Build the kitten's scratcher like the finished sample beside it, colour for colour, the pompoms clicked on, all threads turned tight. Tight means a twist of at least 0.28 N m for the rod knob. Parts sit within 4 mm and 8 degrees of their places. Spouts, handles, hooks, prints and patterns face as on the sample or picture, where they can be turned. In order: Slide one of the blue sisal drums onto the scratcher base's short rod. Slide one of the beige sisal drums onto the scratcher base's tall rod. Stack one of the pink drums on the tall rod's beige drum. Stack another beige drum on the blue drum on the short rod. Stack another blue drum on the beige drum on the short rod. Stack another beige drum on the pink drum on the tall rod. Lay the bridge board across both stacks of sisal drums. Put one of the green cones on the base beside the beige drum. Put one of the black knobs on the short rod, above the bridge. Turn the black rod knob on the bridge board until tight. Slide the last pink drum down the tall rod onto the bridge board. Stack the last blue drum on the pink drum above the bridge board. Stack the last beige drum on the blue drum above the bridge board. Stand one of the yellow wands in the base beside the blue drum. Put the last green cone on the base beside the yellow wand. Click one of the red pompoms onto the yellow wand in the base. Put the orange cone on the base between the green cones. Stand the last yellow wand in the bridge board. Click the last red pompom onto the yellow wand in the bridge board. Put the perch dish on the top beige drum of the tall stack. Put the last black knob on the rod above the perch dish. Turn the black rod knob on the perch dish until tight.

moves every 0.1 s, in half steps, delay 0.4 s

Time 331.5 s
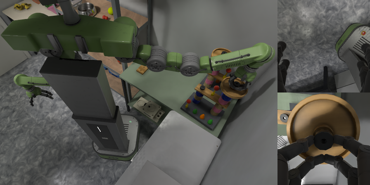C557 R629698390501600501582500443028t518479646i518522646m482505640r482495640e558663401 L299774415500600500591500541126t518574647i518426647m482426647r482574647e374724423

R512502495500396500500t499493500i500506500m500513503r500486503
R515498497500384500500t499493500i500507500m500515504r500484504
R516496500500382500500t499497500i500503500m500514504r500486504
R515496505501382498500t500501500i500499500r500492502
R513496509501382498500t500503500m500505501r500496501
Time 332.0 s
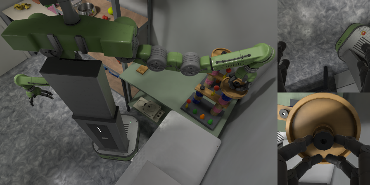C557 R630698390500600500591500459034t519475646i518525646m482511641r482490641e558662400 L299774415500600500591500541126t518574647i518426647m482426647r482574647e374724423

R511498512498384499500r500498501
R510496516498382499500m500501501
R506498518500384500500
R503496518501384498500
R498498517501384498500
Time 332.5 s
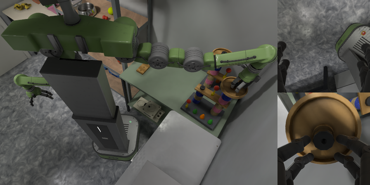C557 R634698390500600500582500558043t518471646i518529646m482527646r482472646e560653401 L299774415500600500591500541126t518574647i518426647m482426647r482574647e374724423

R494498519500382500500
R490498518500382500500
R487498515500382500500
R484498513500382500500
R482498511500382500500
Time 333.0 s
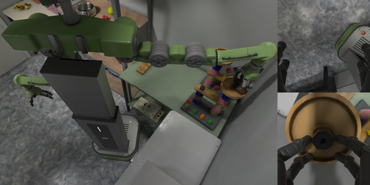C557 R636698394500600500503500600041t518472646i518529646m482529647r482471647e560648403 L299774415500600500591500541126t518574647i518426647m482426647r482574647e374724423

R481498507500382500500e486514504
R479498503500384500500e486516501
R479498500500384500500e486516501
R480496496500382500500e486508498
R481500492500382500500e487508497
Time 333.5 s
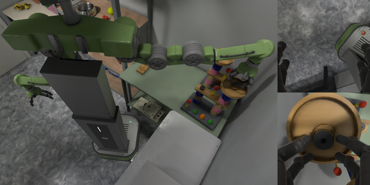C557 R634698398500600500410500543041t518472646i518529646m482529647r482471647e558648405 L299774415500600500591500541126t518574647i518426647m482426647r482574647e374724423

R484498489500382500500e490508494
R485498487500382500500e492506493
R487498484500382500500e494502492
R492498482500382500500e497498492
R496498486500410500500e500494494
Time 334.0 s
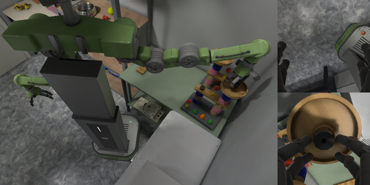C557 R629698398500600500417500444041t518472646i518529646m482529647r482471647e554651405 L299774415500600500591500541126t518574647i518426647m482426647r482574647e374724423

R498498493500454500500
hold
hold
hold
hold
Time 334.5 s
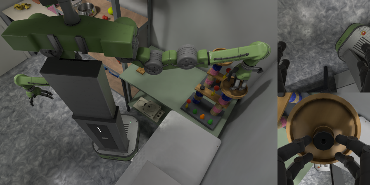C557 R627698394500600500500500400041t518472646i518529646m482529647r482471647e552652403 L299774415500600500591500541126t518574647i518426647m482426647r482574647e374724423

R496498502
hold
R496498502
R496498502
hold
hold
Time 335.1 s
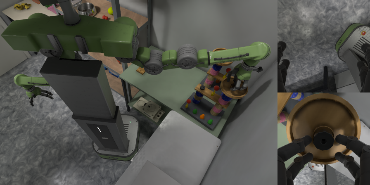C557 R627698394500600500505500400041t518472646i518529646m482529647r482471647e552651403 L299774415500600500591500541126t518574647i518426647m482426647r482574647e374724423

R499498502500504500500t500502500i500497500m500496500r500503500
R499498502500514500500t500508500i500492500m500491500r500509500
R498498509500552500500t500511500i500488500m500487500r500512500
R501498514500592500500t500511500i500496500m500489500r500512500
R503500518500614500500t500512495i500481493m500483493r500516493
R507500516499620502500t500524488i500462480m500469481r500531482
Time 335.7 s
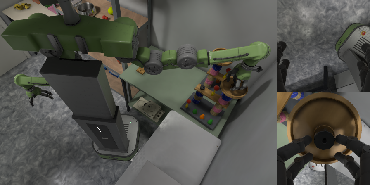C557 R627698394500600500504500400040t518472646i518528646m482528647r482472647e552652403 L299774415500600500591500541126t518574647i518426647m482426647r482574647e374724423

R510500513500620500500t500534479i500449466m500461470r500538471
R512498510500620500500i500451469m500471478r500529479
R515498507500622500500t500536480i500449467m500469478r500531479
R515498505500622500500
R513498500500622500500
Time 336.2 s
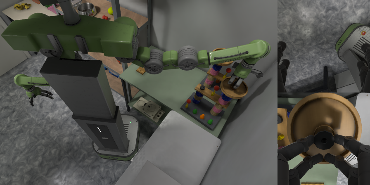C557 R628698397500600500434500425029t518479646i518523646m482505641r482494641e554656405 L299774415500600500591500541126t518574647i518426647m482426647r482574647e374724423

R513498498500620500500
R511498493500622500500
R509498489498622499500
R508498488498622499500
R503498487500622500500
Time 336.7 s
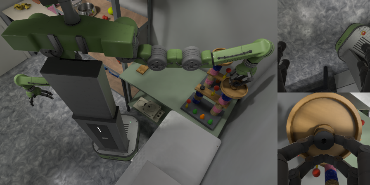C557 R633698398499600500402499521027t518479646i518523646m482504640r482495640e559657405 L300774415500600500591500541126t518574647i518426647m482426647r482574647e374724423

R499498486501622498500
R496498486501620498500
R493498486500622500500
R489498488500622500500
R485498490500620500500
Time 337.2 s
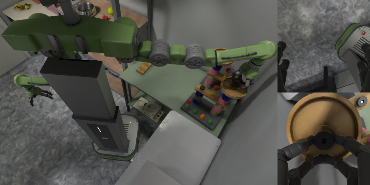C557 R636698395500600500472500596027t518479646i518523646m482504640r482495640e561651403 L299774415500600500591500541126t518574647i518426647m482426647r482574647e374724423

R484498491500620500500
R481498494500622500500
R480498499500622500500
R479498503500622500500
R481498507500620500500
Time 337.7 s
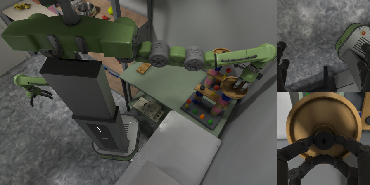C557 R634698390500600500570500571027t518479646i518523646m482504640r482495640e560654401 L299774415500600500591500541126t518574647i518426647m482426647r482574647e374724423

R484498510500610500500
R485498511500600500500
R489498509500578500500
R493498508500542500500
hold
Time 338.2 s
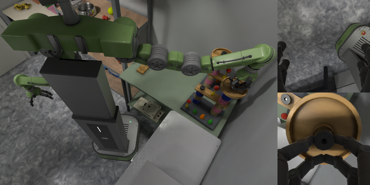C557 R630698389500600500596500473027t518479646i518523646m482504640r482495640e558662401 L299774415500600500591500541126t518574647i518426647m482426647r482574647e374724423

hold
R499498502500502500500t500530485i500457476m500474483r500526483
R497498503500504500500t500512496i500481494m500489495r500511495
R497498503500504500500t500499500i500500501m500499500r500500501
R499498502500496500500i500501500m500501500r500499500
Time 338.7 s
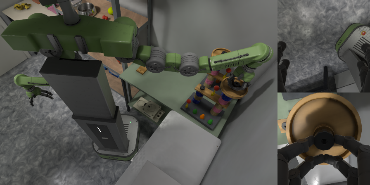C557 R628698391500600500568500426027t518479646i518523646m482504640r482495640e557664401 L299774415500600500591500541126t518574647i518426647m482426647r482574647e374724423

R503498497500456500500t500499499i500501499m500501499r500499499
R509498492500410500500t500499499i500501499m500501499r500499499
R515498492500384500500t500495500i500504500m500506501r500494501
R515498495500378500500t500492501i500506500m500515503r500485503
R514498499500378500500t501493501i500504500m500517504r500484504
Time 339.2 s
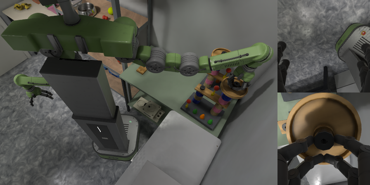C557 R628698391500600500567500425032t518477646i518525647m482506642r482493642e557664401 L299774415500600500591500541126t518574647i518426647m482426647r482574647e374724423

R516498503500378500500t501498501i500500501m500514504r500487504
R515496507501378498500t500502500i500498500m500508502r500492502
R514496512501376498500i500498500m500504501
R510498513501378498500m500503501r500497501
R507496516498378499500
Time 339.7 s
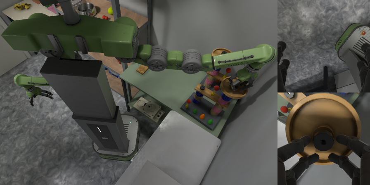C557 R632699390499600500600501510045t518470646i518530646m482519644r482481644e559657401 L299774415500600500591500541126t518574647i518426647m482426647r482574647e374724423

R503498518498378499500
R500498518500378500500
R496498517500378500500
R492496519500378500500e495502509
R487500518500378500500e492516509
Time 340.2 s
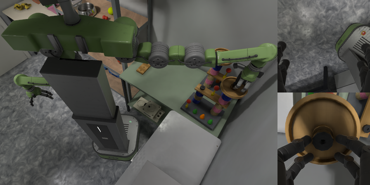C557 R635698392500600500538500592041t518471646i518529647m482528647r482472647e560648402 L299774415500600500591500541126t518574647i518426647m482426647r482574647e374724423

R485500514500378500500e491518508
R481498510500378500500e488518505
R479498506500378500500e486518504 Le500500500
R478498505500376500500e486514501
R479498500500378500500e487512500
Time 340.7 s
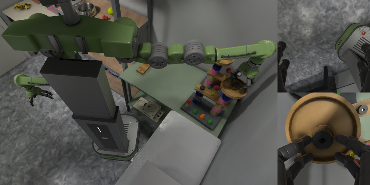C557 R635698397500600500436500577041t518471646i518529647m482528647r482472647e559646405 L299774415500600500591500541126t518574647i518426647m482426647r482574647e374724423

R478498495500376500500e489516498 Le500498500
R479498490500376500500e488510495
R482498487500376500500e490506494
R486500485499378502500e492504493
R490500484499378502500e497502492
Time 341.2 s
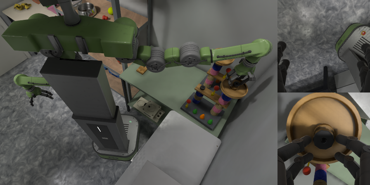C557 R631698399500600500402500480041t518471646i518529647m482528647r482472647e555651406 L299774415500600500591500541126t518574647i518426647m482426647r482574647e374724423

R493498484500384500500e498494490
R496498489500424500500e498492493
Re500496497
R497498500
R496498502500500500500
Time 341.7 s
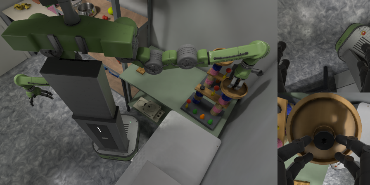C557 R627698395500600500472500404041t518471646i518529647m482528647r482472647e552653404 L299774415500600500591500541126t518574647i518426647m482426647r482574647e374724423

hold
hold
R499498502500504500500t500502500i500497500m500497500r500503500
R499498502500514500500t500508500i500492500m500491500r500509500
R498498509500552500500t500511500i500488500m500488500r500513500
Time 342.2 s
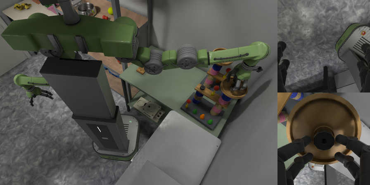C557 R627698394500600500505500400041t518471646i518529647m482528647r482472647e552652403 L299774415500600500591500541126t518574647i518426647m482426647r482574647e374723423

R500498516500592500500t500511501i500501500m500489500r500511500
R503498518500614500500t500506497i500489496m500491496r500509496
R507500516500620500500t500519491i500467485m500475486r500525486
R511500512500622500500t500530482i500451470m500462473r500538473
R512498510501622498500t500534481i500450468m500467476r500533476
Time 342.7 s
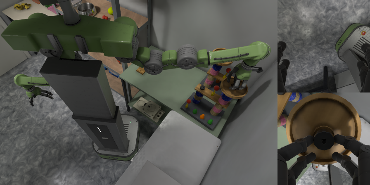C557 R627698394500600500490500401032t518477647i518525647m482521647r482479647e552653404 L299774415500600500591500541126t518574647i518426647m482426647r482574647e374723423

R515496507500622500500t501536480i500449467m500468478r500532478
R515496505500622500500r500531478
R514496499498620499500
R514496496498620499500t500536480
R512496492500622500500
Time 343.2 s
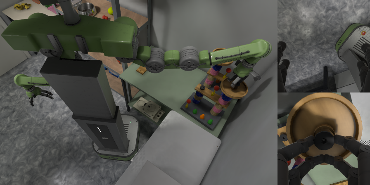C557 R630699398500600500409500458028t518479646i518523646m482505640r482495640e556657405 L300774415500600500591500541126t518574647i518426647m482426647r482574647e374723423

R509496489500622500500
R506496487500622500500
R503496487498622499500
R499496486498622499500
R496496486501620498500
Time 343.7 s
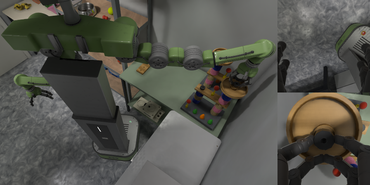C557 R634699398500600500414500550028t519479646i518523646m482505640r482495640e560655405 L300774415500600500591500541126t518574647i518426647m482426647r482574647e374723423

R492496485501622498500
R488496487500622500500
R485496490500622500500
R482496493500622500500
R480496496500622500500
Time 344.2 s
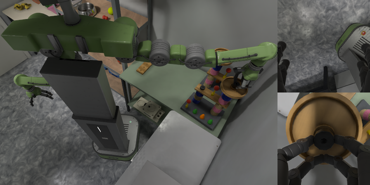C557 R636699393500600500503500600028t518479646i518523646m482505640r482495640e561651402 L299774415500600500591500541126t518574647i518426647m482426647r482574647e374723423

R480496499500620500500
R479496503500620500500
R481496507500620500500
R482498511501616498500
R484498513501608498500
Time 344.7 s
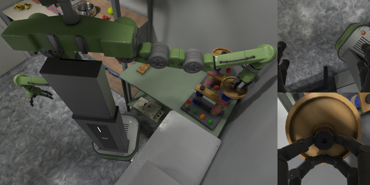C557 R633699389500600500593500536028t518479646i518523646m482505640r482495640e559657401 L299774415500600500591500541126t518574647i518426647m482426647r482574647e374723423

R490496512500578500500
hold
R499496504500508500500
hold
R499498502500500500500
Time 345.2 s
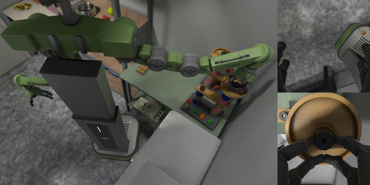C557 R628699390500600500579500439028t518479646i518523646m482505640r482495640e557664401 L299774415500600500591500541126t518574647i518426647m482426647r482574647e374723423

hold
hold
hold
R499498502
R499498502500500500500t500520492i500471488m500483490r500518490
R500496503500502500500t500501500i500499500m500501500r500499500
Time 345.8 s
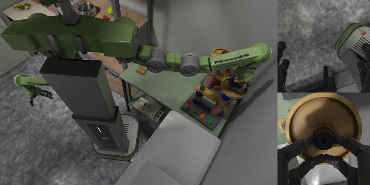C557 R628699391499600500568500427028t518479646i518523646m482505640r482495640e557664401 L299774415500600500591500541126t518574647i518426647m482426647r482574647e375723423

R499496504501504498500t500499500i500501500m500502500r500498500
R497498503501506498500t500499500i500501500m500502500r500497500
R500498500500480500500t500499500i500501500m500502500r500498500
R507498495500430500500t500498500i500501500m500503500r500498500
R512498492500392500500t501494500i500506500m500514503r500487503
R514498493500378500500t501494500i500506500m500517504r500484504
R514498496500378500500t500497500i500503500m500515504r500485504
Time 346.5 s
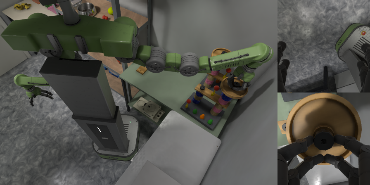C557 R628699391500600500565500424033t518476646i518525646m482507641r482492641e557664401 L299774415500600500591500541126t518574647i518426647m482426647r482574647e375723423

R516496500501378498500t500501500i500499500m500509502r500490502
R516496506501378498500m500505501r500495501
R515498510501378498500t500501500i500498500r500497501
R512498513500378497500
R508498515498378499500m500501501
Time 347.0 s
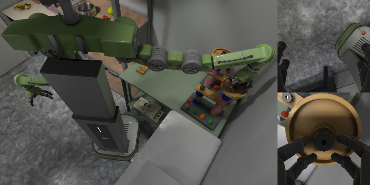C557 R631699390499600500600501499045t519470646i518531646m482523645r482477645e558658401 L299774415500600500591500541126t518574647i518426647m482426647r482574647e374723423

R504496517498380499500
R501496517500378500500
R497500519500378500500
R494498519500378500500
R490498518500378500500e492508509
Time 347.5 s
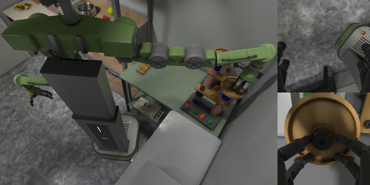C557 R635699392500600500547500588041t518472646i518529646m482528646r482472646e560649402 L299774415500600500591500541126t518574647i518426647m482426647r482574647e374723423

R487496515500378500500e492516506
R481500513500378500500e489518507
R479498509500378500500e485514505
R478498505500378500500e487520502 Le500498500
R477498502500378500500e486514501
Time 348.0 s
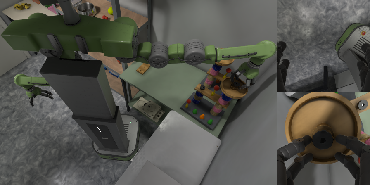C557 R635698397500600500445500583041t518472646i518529646m482529647r482472647e559646404 L299774415500600500591500541126t518574647i518426647m482426647r482574647e374724423

R479498497500378500500e487512500
R480500493500376500500e489512498
R482500490499376502500e491512495
R485498487499376502500e492504493
R487498484500378500500e494502492
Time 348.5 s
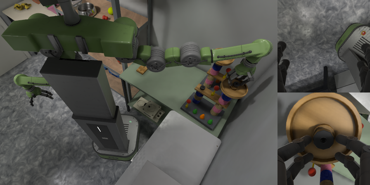C557 R631698399500600500400500491041t518472646i518529646m482529647r482472647e555651406 L299774415500600500591500541126t518574647i518426647m482426647r482574647e374724423

R490498481502378501500e495500490
R493498486500404500500e499498492
R497498495500450500500e500496497
R498498499
hold
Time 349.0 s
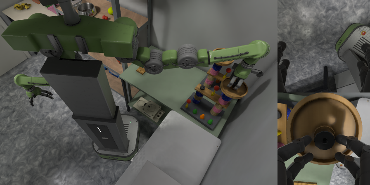C557 R627699396500600500461500408041t518472646i518529646m482529647r482472647e552653404 L299774415500600500591500541126t518574647i518426647m482426647r482574647e374724423

R497498500500500500500
hold
hold
R497498500500504500500t500505500i500495500m500494500r500505500
R497498503500514500500t500511500i500489500m500489500r500511500
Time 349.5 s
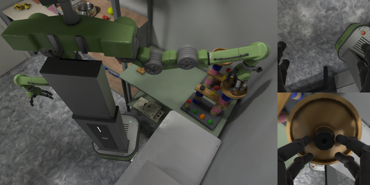C557 R627699394500600500504500400041t518472646i518529646m482529647r482472647e552652403 L299774415500600500591500541126t518574647i518426647m482426647r482574647e374723423

R498498509500552500500t500512500i500488500m500488500r500512500
R500498516500592500500t500502500i500499500m500498500r500502500
R503500518500614500500t500513494i500479491m500483492r500516492
R507500516500620500500t500526486i500460478m500466480r500533480
R511498515500622500500t500535479i500450467m500459470r500541471
R514498512500622500500t500534480i500452468m500471479r500529480
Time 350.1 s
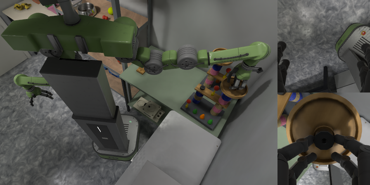C557 R627698395500600500489500401030t518478647i518524648m482520647r482480647e552653404 L299774415500600500591500541126t518574647i518426647m482426647r482574647e374723423

R515496507500622500500t500536480i500449467m500470479r500530480
R513496503498620499500
R513496500498620499500
R513496498500620500500
R511496493501622498500
